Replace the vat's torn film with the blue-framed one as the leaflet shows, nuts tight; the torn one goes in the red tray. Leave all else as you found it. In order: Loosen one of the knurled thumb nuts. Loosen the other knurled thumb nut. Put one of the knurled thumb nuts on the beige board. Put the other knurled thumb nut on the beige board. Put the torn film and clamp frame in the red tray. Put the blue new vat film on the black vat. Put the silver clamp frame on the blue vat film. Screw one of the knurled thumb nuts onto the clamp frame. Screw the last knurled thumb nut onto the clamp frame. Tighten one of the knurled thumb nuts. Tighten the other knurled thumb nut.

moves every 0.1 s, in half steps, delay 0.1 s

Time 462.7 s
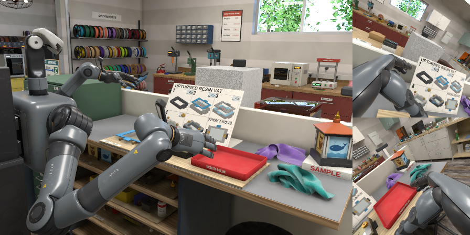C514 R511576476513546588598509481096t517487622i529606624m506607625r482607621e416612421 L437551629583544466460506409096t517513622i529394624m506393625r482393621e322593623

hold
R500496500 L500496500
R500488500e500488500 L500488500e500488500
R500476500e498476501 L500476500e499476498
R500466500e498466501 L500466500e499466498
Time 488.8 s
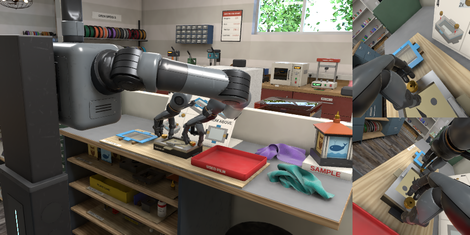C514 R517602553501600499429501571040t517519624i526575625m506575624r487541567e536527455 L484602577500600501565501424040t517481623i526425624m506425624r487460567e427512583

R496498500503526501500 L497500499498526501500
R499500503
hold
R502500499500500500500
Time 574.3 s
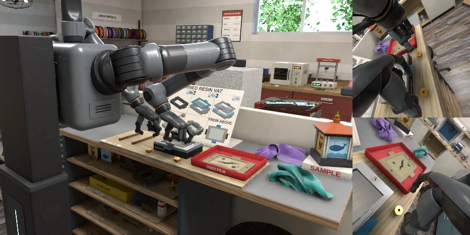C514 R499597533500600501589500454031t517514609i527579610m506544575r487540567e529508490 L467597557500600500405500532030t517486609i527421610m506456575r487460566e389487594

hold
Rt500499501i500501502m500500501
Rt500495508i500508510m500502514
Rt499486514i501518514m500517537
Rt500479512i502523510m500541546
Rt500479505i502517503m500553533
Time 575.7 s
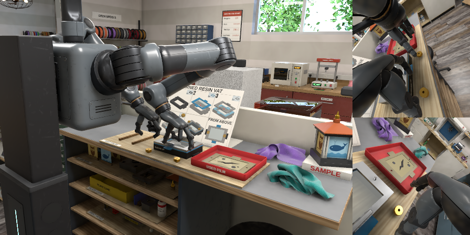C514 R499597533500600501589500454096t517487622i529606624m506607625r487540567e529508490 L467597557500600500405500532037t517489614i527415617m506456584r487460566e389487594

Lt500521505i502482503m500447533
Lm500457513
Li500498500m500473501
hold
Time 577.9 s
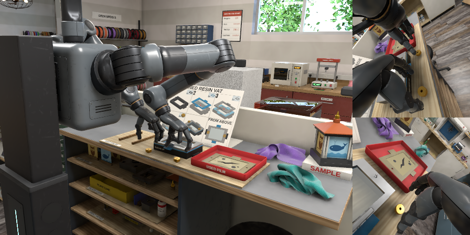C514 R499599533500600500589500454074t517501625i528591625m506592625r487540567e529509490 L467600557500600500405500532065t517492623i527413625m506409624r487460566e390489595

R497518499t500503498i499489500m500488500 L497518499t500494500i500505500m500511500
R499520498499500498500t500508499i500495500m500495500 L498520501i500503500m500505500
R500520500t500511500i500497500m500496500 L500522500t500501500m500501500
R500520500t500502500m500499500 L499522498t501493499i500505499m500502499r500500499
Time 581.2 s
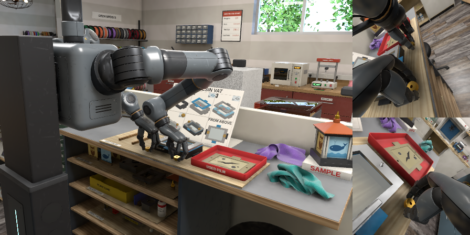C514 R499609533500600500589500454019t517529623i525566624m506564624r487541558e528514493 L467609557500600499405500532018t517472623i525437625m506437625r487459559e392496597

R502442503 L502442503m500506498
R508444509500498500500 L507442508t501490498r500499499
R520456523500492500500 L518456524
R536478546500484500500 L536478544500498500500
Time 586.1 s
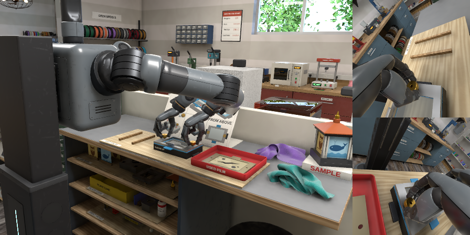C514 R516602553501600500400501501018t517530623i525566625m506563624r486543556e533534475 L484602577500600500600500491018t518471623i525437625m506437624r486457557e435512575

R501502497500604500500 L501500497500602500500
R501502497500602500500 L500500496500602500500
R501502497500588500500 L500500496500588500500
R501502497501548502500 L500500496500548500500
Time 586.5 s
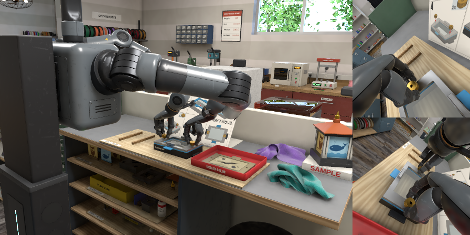C514 R516602553500600500435500576018t517530623i525566625m506563624r486543556e535528453 L484602577500600501559501419018t518471623i525436625m506437624r486457557e434497573

Rt503511497i499490498m500495498
hold
hold
R502504499499498498500t501507499i500494499m500497499 L502500495497496499500t499494499i500504499m500504499
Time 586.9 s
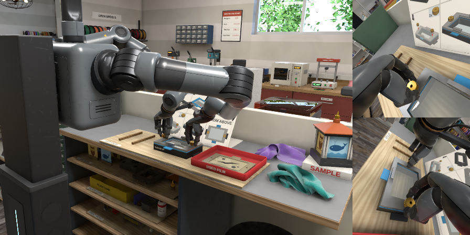C514 R516602553499600500445499584018t518530623i525566625m506563624r486543556e535527452 L484602577500600501548501412018t518471623i525437625m506437624r486457557e434496573

R502504499499492498500t500501500i500499500m500499500 L501502493496492498500t500499500i500501500m500501500
R502504499499480498500t500499500i500501500m500501500 L501502493496480498500t500501500i500499500m500499500
R502504499500462500500t500499500i500502500m500502500 L501502493499462498500t500502500i500499500
R502504499500432500500t500498499i500502499m500503500 L502502495500432500500t500503500i500499500m500499500
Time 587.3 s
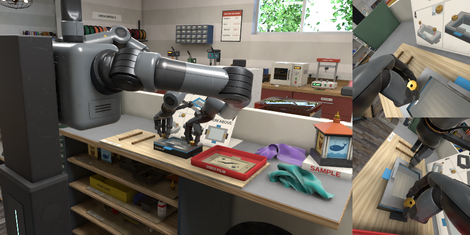C514 R516602553500600500439500579020t518529624i525567626m506564624r486543556e535528453 L484602577500600499555499416020t518472623i525435625m506435625r486457557e434497574

R502502499500406500500t500497500i500502499m500503500 L502502496498404501500t500503500i500499500m500498500
R501500502500394500500t499493500i501506499m500508500r500499503 L502502499497392499500t500507500i501492499m500491499r500501503
R499500503500392500500t499493500i501507499m500509500r500498506 L500502500499392498500i501492499m500490499r500501505
R498498504502392499500i500504500r500497507 L498500501500392500500i501493499m500494500r500501505
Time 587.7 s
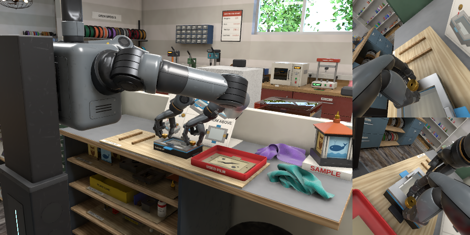C514 R517603553500600500404500527028t517526623i526571625m506569624r486543557e534534467 L484602576500600499594499466028t518476623i526430625m506432625r486457557e435508574

R498498504502392499500t500497500m500502500r500498506 L497500502500392500500t499502500i500499499r500501505
R498498504500390500500i500499500r500499504 L498502504500390500500i500501500r500501505e467530530
R498498504499392498500i500499500r500500503 L498502504500392500500r500501504
R498498501501392497500 L499502503499390498500
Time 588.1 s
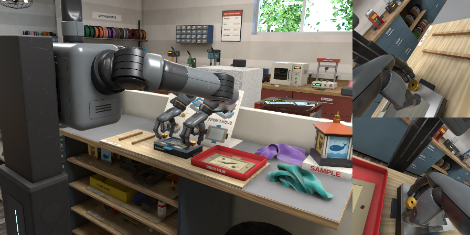C514 R517602553499600500415500447038t517520623i526575624m506575624r487540565e528534488 L484602576500600500588500547038t517480623i526425624m506426625r487459564e431518579

R498498501501392497500 L498500501499392498500i500501500
R496500500502390499500 L496498500499392498500
R497500499502390499500e490458527 L496498500499392498500e410480551
R499500498501392497500 L497500499499392498500
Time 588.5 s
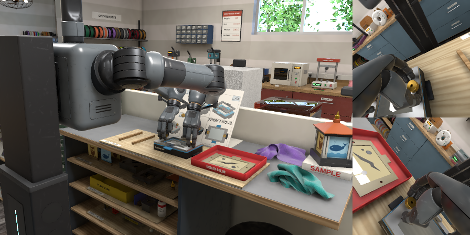C514 R516602554499600500482500402038t517520623i526574624m506575624r487540566e523528499 L484602577500600500525500597038t517480623i526426625m506426625r487459566e417519591

R499498498502392499500 L499500498499390498500
R499498498500394500500 L498498497499392498500
R499498498500394500500 L498498497499392498500
R499500498501392502500 L498496497501392497500
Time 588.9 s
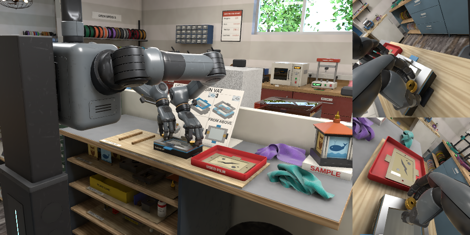C514 R516602554500600500568500427038t517520623i526574624m506575624r487540566e525516499 L483602577499600499437500577038t517480623i526426625m506426625r487459566e394511599

R500500496501400502500 L498496497502400499500
R500498496500438500500 L501496497501436497500
R501500497500480500500 L501498497501478497500
hold
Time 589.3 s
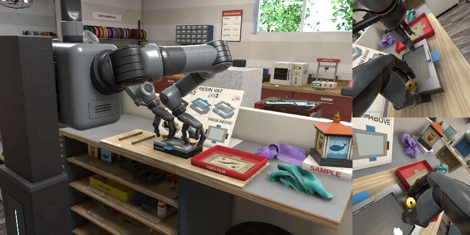C514 R516602553500600499597500476038t517520623i526574624m506575624r487540566e527510493 L483602577500600499405501530038t517480623i526426625m506426625r487459566e393501598

hold
hold
R499498498
L500498496
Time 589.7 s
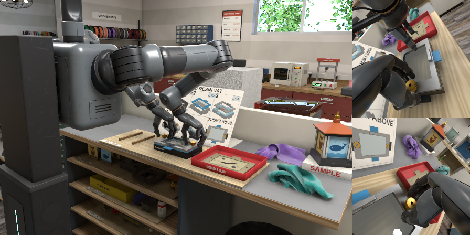C514 R516602554500600499597500477038t517520623i526574624m506575624r487540566e527510493 L483602577501600499404501529038t517480623i526426625m506426625r487459566e392501598

L501498497
R500498500 L500498500
hold
hold
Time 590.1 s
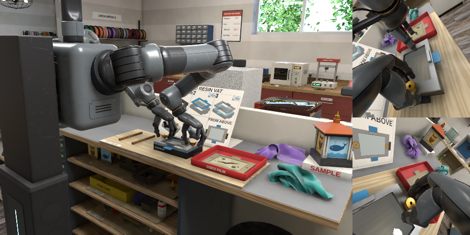C514 R516602553500600499597500477038t517520623i526574624m506575624r487540566e527510493 L483602577501600499404501529038t517480623i526426625m506426625r487459566e392500598

hold
R500500500t500505500i500495500m500495500 L501500502t500495500i500505500m500506500
R498500501503502501500t500510500i499490500m500489500 L503500505503502501500t500490500i499511500m500511500
R498500501503506501500t500511500i499489500m500489500 L502500503503506501500t500489500i499511500m500512500
R500498500500510500500t500501500i500499500m500499500 L500500500501510502500t500491500i500505500m500506500
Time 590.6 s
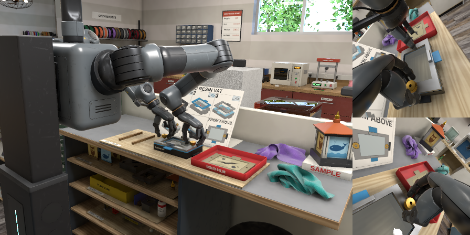C514 R516602554500600501597500476025t517526623i525567625m506567624r487540566e527510493 L484602577500600500405500530024t517474623i525433625m506433625r487459566e393500598

R500498500500520500500t500504499i500499499m500500499r500500499 L498500501498520501500t500501501i500499500m500501500
R500500500500536500500t501509497i500497498m500498498r500500497 L498500501500536500500t501498499i500504499m500502499
R499500503499566498500t501512497i500495499m500495499 L500502500500566500500t501493497i499507498m500505497r500500497
R501500502497594499500m500496499r500500497 L500502500498594501500m500505498e532552500
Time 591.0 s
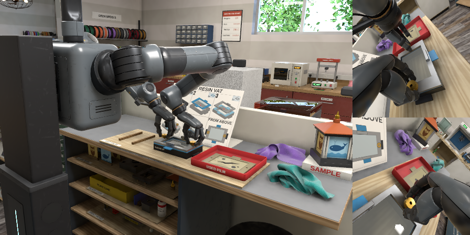C514 R516601554500600501589500455020t517529623i525566624m506565623r487540565e526514497 L484602578500600501414500551020t517471624i525434625m506436625r487459566e392508600

R501500502498606501500t501508498i500495499r500500497 L500502500498606501500r500500497
R503500501500606500500t502509498i500494499m500496499r500500497 L500500500500608500500t500493498m500505498r500500497
R503500501500606500500r500500497 L500500500501608502500t500491498i499507498m500505498
R503500501498606501500i499493499m500495499r500500497 L500500500501608502500t501490498r500500497
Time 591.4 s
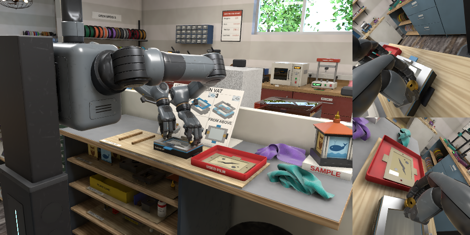C514 R516602554500600501539500408019t516530623i525566624m506565624r487540561e524521500 L484602578501600500467500595018t517471623i525435625m506437624r487459563e402515597

R503502501498608501500m500495498 L502500499501608502500r500500497
R503502501500608500500 L502500499501608502500
R502500499500608500500r500501498 L502498499501608502500r500499497
R502500499500608500500 L502498499503610501500
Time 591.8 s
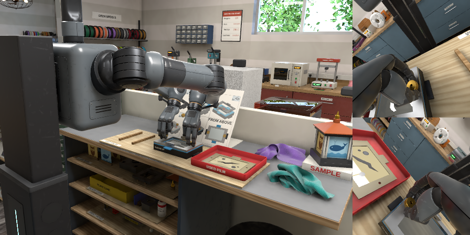C514 R516602554500600500459500409018t516530623i525566625m506565624r487540559e524530497 L484602577501600499547500588018t517471623i525435624m506437624r487459559e421520588

R502500499500608500500 L502498499503610501500
R502500499500608500500r500502499e532508419 L502498499503608501500t500490497r500499499
R502500499500608500500 L502498499503608501500
R502500499500608500500 L502498499503610501500e519442473
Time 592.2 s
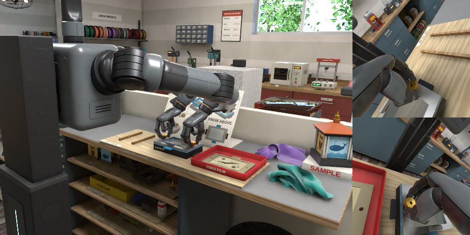C514 R517602553500600500405500469018t517530623i525566625m506564624r487542557e530534483 L484602577500600499597500525018t518471623i525435625m506437624r487458557e433517578

R502500499500608500500 L501498497501608502500
R501500497502610499500 L501498497500610500500
R501500497502608499500 L501498497500610500500t499491498
R499500498502600499500 L499498498500602500500
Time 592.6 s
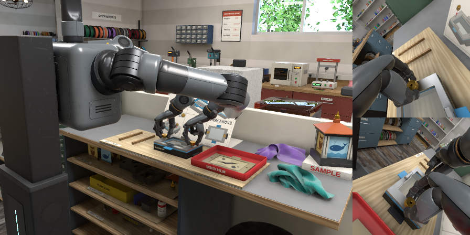C514 R516602553500600499419501558018t517530623i525566625m506564624r486543556e535531457 L484602577500600500578500437018t518470623i525435625m506437624r486458556e435502574

R500500500502562499500 L501498497500562500500
R500500500 L501498497499522498500
hold
R500500500502500499500
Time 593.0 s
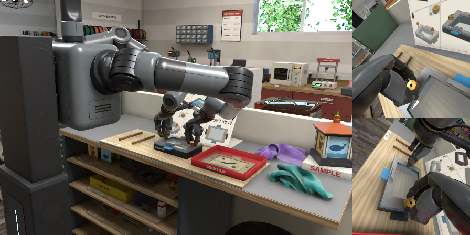C514 R516602553500600500446500584018t517530623i525565625m506564623r486543556e535527452 L484602577500600500548500412018t517470623i525435625m506437624r486458556e433497574

hold
hold
R500500500500496500500t501507498i500495498m500497499 L502498499502498499500t500494498i500506498m500504498
R502500499500492500500t500502500i500498500m500499500 L501498497502492499500t500498500i500502500m500502500
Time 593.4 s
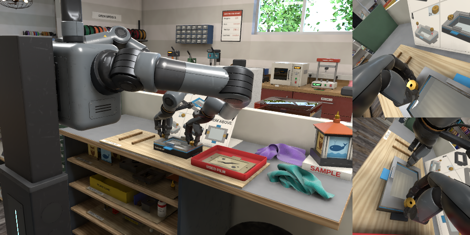C514 R516602553500600500446500584018t517530623i525565625m506564623r486543556e535527452 L484602577500600500548500412018t517470623i525435625m506437624r486458556e433497574

R502500499500480500500t500499500i500501500m500501500 L502498499499478498500t500501500i500499500m500499500
R502500499500462500500t500499500i500501500m500501500 L502498499499462498500t500501500i500499500m500499500
R503500501500432500500t500498500i500502500m500502500 L502500499500434500500t500502500i500498500m500498500
R501500502500404500500t500498500i500502500m500502500 L502500499500406500500t500502500i500498500
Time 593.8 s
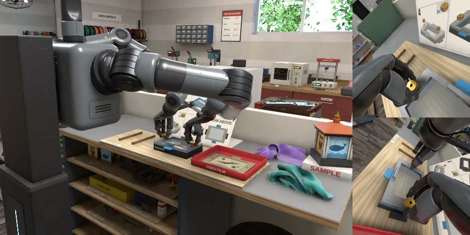C514 R517602553500600500433500574022t517528623i525568625m506565624r486543556e535529454 L484602577500600500562500421021t516472623i525433625m506435625r486458556e434500574

R499500503502394499500t500494500i501506500m500506500r500499502 L501500502500394500500t500506500i501495500m500494499r500501502e505554504
R499500503502392499500t500493500i501507499m500508500r500499505 L499502503499392498500t500507500i501493499m500491499r500501505
R499500503500390500500i500505499m500506500r500499505 L499500503501392497500r500501505
R498500504500390500500i500501500r500499505 L498500504500392500500t500504500i500498500m500497500r500501506
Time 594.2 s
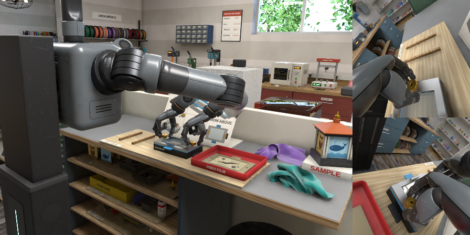C514 R517602553500600501400500496035t517522623i526574625m506573624r487542559e532534478 L485602576501600500600499497035t516478623i526426624m506427624r487459560e435514576

R498498504501392497500t500498500r500499505 L496500505500392500500r500501505
R497498502501392497500r500499505 L497502502499394498500r500501504
R497500502501390497500m500500501 L497500502501394497500i500501500e444504550
R498500501501392497500 L497500502501392497500r500500501
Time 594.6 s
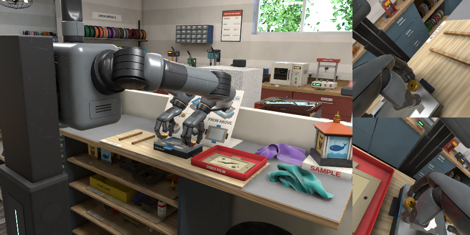C514 R517602554499600501436500423038t517520623i526574625m506574624r487540566e525531495 L484602577500600501569500572038t516480623i526426625m506426624r487460566e425519585

R497498499501392497500 L497500499499392498500r500500501
R497498499501392497500 L497500499499394498500
R499500498501390497500 L497500499501392497500
R499500498502392499500e504450502 L497498499500392496500e404468538
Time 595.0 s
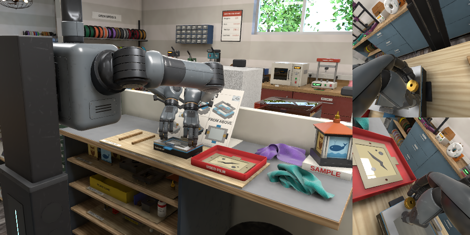C514 R516602554499600500513500401038t517520623i526574625m506574625r487540567e523524500 L484602578499600501494499600038t516480623i526426625m506426624r487460567e407517596

R499498498502390499500 L496498498500390496500
R500498496502390499500 L496498498501392497500
R500498496500392500500 L498498497501392497500
R501498497500400500500 L499498494501400497500
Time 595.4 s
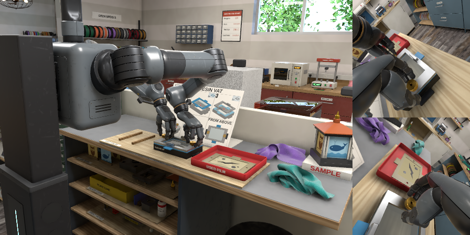C514 R516602554500600500576500435038t517520623i526574625m506574625r487540567e525515498 L483602578499600500429499571038t516480623i526426625m506426624r487460567e394510599

R501500497500440500500 L500496496502438496500
R501500497501480502500
hold
hold
